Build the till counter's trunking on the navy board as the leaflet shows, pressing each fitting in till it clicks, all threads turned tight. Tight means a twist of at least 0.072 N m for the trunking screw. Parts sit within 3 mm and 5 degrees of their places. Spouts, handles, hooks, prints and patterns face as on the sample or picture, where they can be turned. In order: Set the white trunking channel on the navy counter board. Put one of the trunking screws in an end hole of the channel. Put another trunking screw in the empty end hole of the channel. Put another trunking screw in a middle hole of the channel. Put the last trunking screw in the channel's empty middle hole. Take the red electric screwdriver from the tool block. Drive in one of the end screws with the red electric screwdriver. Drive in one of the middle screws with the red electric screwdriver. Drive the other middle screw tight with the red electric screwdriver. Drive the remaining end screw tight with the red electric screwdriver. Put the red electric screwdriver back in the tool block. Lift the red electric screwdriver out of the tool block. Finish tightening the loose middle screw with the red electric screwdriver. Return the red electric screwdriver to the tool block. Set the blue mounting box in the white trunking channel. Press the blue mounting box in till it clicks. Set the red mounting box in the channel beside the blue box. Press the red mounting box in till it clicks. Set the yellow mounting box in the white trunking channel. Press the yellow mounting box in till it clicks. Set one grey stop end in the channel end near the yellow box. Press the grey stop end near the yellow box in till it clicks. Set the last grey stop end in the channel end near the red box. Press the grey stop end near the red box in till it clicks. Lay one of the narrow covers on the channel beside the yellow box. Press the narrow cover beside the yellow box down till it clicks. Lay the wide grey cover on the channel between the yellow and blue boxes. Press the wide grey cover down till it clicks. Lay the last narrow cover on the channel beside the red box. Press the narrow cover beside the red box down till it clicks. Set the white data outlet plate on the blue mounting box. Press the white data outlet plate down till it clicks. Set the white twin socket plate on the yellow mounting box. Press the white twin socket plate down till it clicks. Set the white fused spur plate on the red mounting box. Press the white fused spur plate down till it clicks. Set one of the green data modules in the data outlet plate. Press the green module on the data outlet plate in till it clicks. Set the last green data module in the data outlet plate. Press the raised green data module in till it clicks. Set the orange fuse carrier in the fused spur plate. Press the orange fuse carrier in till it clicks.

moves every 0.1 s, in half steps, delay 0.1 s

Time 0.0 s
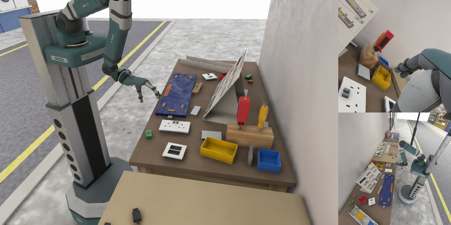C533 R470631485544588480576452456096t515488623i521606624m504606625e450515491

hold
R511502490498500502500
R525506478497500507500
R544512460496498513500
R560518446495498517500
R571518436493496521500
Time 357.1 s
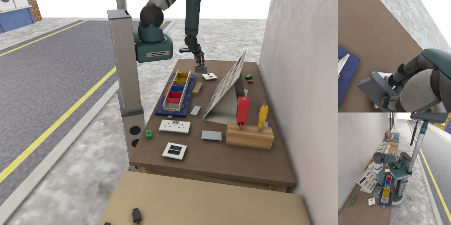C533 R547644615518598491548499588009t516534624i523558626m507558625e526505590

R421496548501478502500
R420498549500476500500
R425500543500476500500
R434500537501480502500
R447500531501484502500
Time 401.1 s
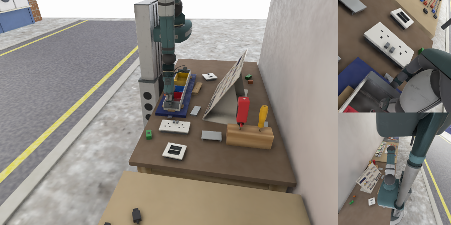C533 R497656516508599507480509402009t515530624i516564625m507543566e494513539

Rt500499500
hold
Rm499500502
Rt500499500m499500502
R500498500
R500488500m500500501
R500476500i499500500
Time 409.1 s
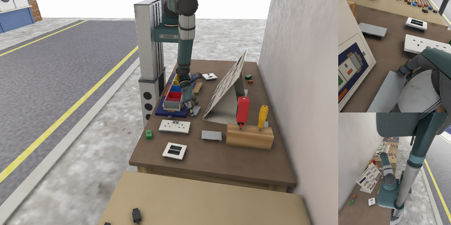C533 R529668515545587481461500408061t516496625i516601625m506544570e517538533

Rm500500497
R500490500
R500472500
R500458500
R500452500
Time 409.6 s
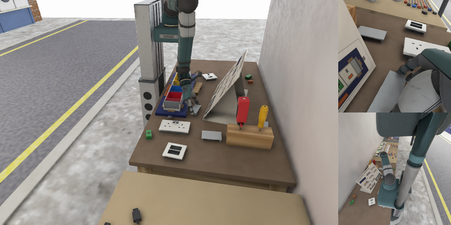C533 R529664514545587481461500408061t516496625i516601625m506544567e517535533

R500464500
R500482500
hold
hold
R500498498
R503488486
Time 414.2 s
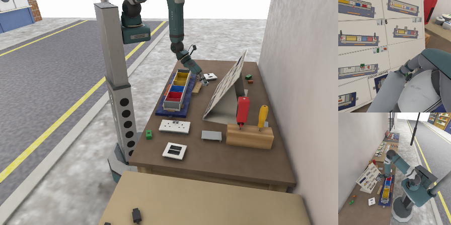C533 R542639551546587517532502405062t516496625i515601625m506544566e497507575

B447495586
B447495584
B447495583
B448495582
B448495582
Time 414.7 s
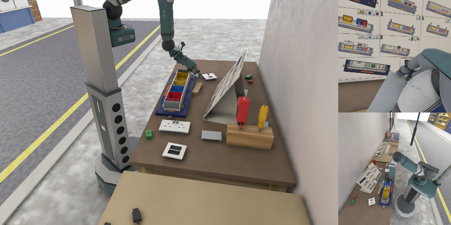C533 R531639578537587532563502423062t516496625i515601625m506545566e480507584

B450496580
B451496577
Rt499505500 B452496577
B454496573
B456496569
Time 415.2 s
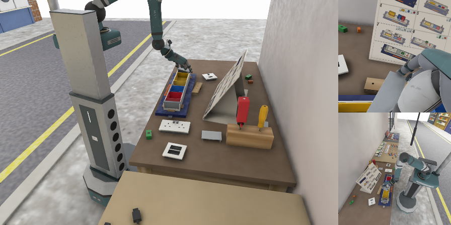C533 R517639594527587541582502442062t516496625i515601625m506545566e467507586

B459496565
B462497560
B464497554
R502500500 B466497550
B470498545
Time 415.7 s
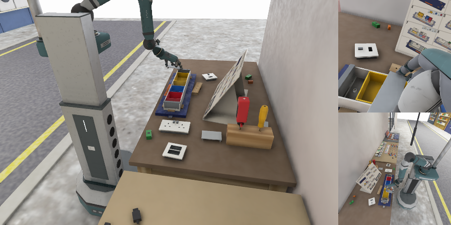C533 R501639605516587546593502464062t515496624i515601625m506545566e454507586

B473498537
B477498532
R500500500 B480499527
B484499521
B487499517
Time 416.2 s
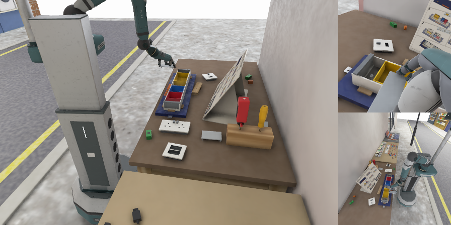C533 R490639609509587548598502478062t515496624i515601625m506545566e446507583

B491499513
B495499508
hold
hold
R516506508 B500500500
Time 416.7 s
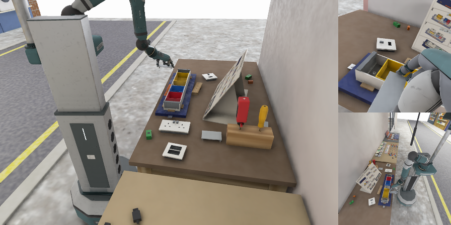C533 R488639609508587548598502481062t515496624i515601625m506545566e444507582

R533512515
R553518524
R567524531499500502500
R576526537
R576526535t499505501i501496501
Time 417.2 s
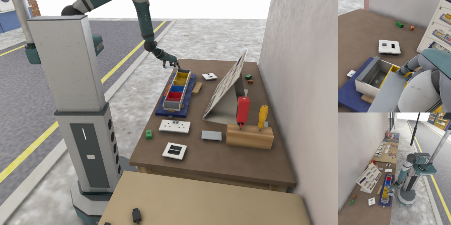C533 R503644616507587548598503481062t515496624i515601625m506545566e448515584

R570524530502502501500
R562522524
R549516518500500500500
R536512512
R519506507500500500500
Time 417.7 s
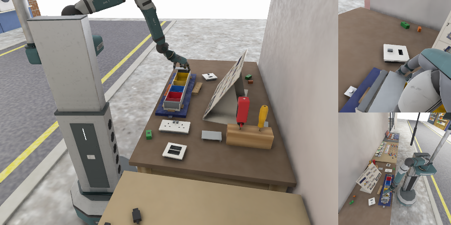C533 R517649623506587548598504481062t514496624i516601625m506545566e451523585

R506502501
hold
Rt501505501
hold
R503500499
R503502497503502499500
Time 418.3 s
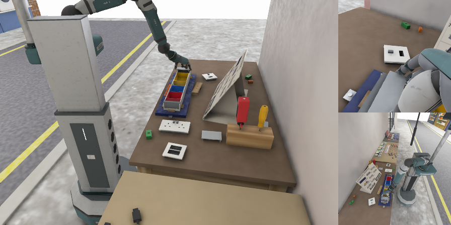C533 R518650623506587548598504481062t515496625i516601625m506545566e451525585

R503506497
R501510498
R501512498
R501512498500500500500
R500510500
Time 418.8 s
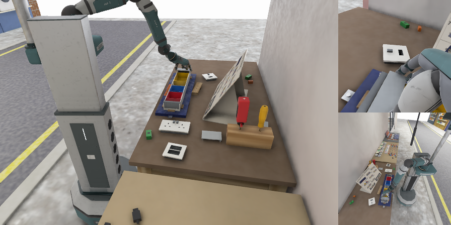C533 R519652623507587549598504480062t515496625i516601625m506545566e452527585

R500510500
hold
hold
hold
R499502502
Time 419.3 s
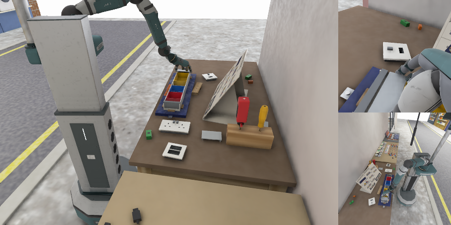C533 R519654623507587549598504480062t515496624i516601625m506545566e453529585

R500504504
Rt501506501i499497501
hold
hold
hold
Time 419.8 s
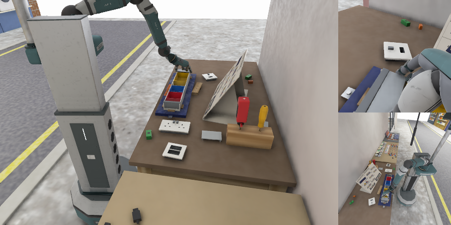C533 R519654623507587549598504480062t516496625i515601625m506545566e453529586

R502502501t500504501i500497501
Rt500501500i500499500
Rt500499500i500501500
R500500500t500497500i500504499
Rt500497500
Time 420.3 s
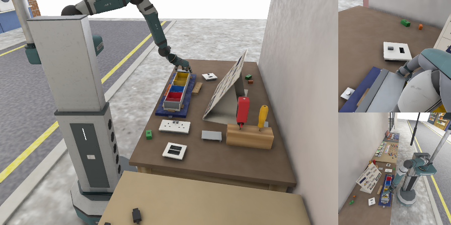C533 R519654623507587549598504480064t516494624i515601625m506545566e453530586

hold
Rt500498499i500501500m500499503
Rm500499505
Rt499498499m500500506
Rm500500505
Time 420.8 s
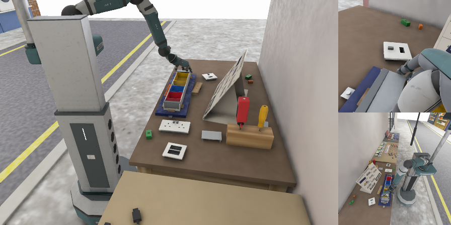C533 R519655623507587549598504480068t516490624i515604624m506543570e453530586

hold
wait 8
R500498500
R500490500
R500480500t500509501i500493501
R498474499t500516501i500487501
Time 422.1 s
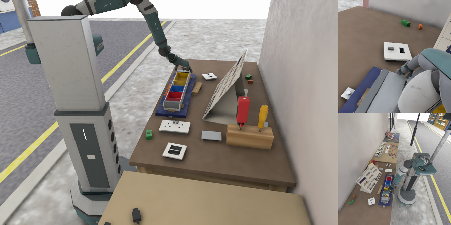C533 R519654623507587549598504480069t515489623i515603625m506544574e452529586

R500472500t500515501
R504482502496494500500t500507500i500494499
R507494503489490499500t500505500i500495499
R510500507487486499500t500506500i500499500
R512500508487486499500t500503500i500498500
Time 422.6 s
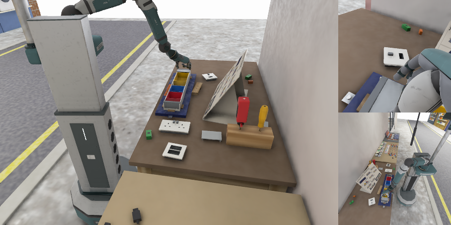C533 R520649623505589546599503483046t515505624i515588626m506544574e451524585

R511500505487486500500t500503500i500498500
R511498505485486500500t500504500i500495500m500500497
R511500505486484498500t500501500i501500500m500500501
R513500506487484499500t500498500i500500499m500500501
R513500506487486500500i500501500
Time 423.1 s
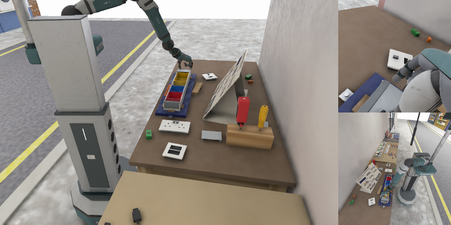C533 R523649624501594535600501497038t515511624i515584626m506544572e451525586

R511500505487486500500
R511500505487484499500
R511500505487484499500
R511500505487484499500
R511500505487484499500
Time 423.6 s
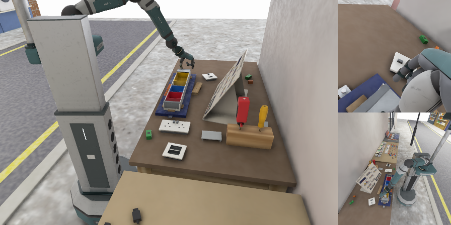C533 R526649625497597523599501511041t515508624i515586626m506544574e452527586

R511500505487484499500
R511502505489486499500
R507508503491488500500
R505512503494492499500
R504512502
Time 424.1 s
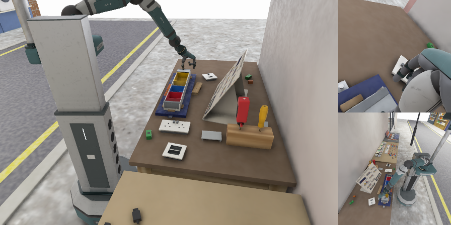C533 R528650626495599512597502524041t515508624i515586626m506544574e452530587

R500514500
R498514499
R498520499
R498524499
R496528500
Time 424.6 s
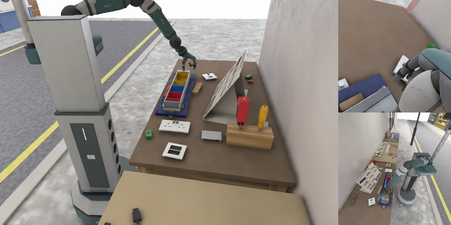C533 R529652626495599510597502526042t515507624i515586626m506544574e453533587

hold
Rt500502501
Rt501502501
hold
R495524497
R495506497t501503501
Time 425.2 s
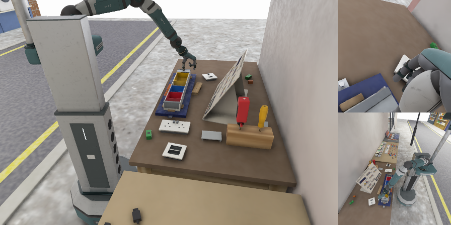C533 R529652627494599510597503526042t514507624i515586626m506544574e453533587

R496484494t502495501i500507500
R495460473499500493500t502480499i500518499
R491444447494498493500t500479498i500518498
R487456423492496494500t499487498
R486476410490496493500
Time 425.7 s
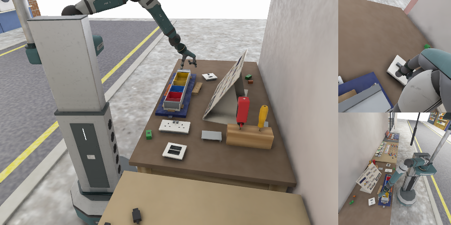C533 R528645621496600508596501527066t516493624i515602625m506544574e452524584

R485486403488496492500
R485488403487496494500
R486488406487498494500
R488490415489498495500
R490492430490498498500
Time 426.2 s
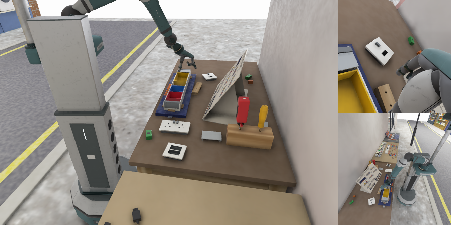C533 R524640596503600497596498530070t515489623i515603625m506544574e451514573

R493494444492500498500
R495498467
R499500488498500499500
hold
hold
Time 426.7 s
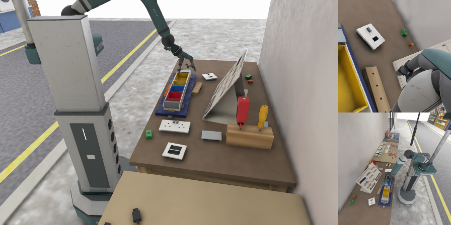C533 R522639584505600492595498530070t515489623i515603625m506544574e450510568

B500500499
B501500492
B502500479
R500500500 B504500464
R501500498 B506500450
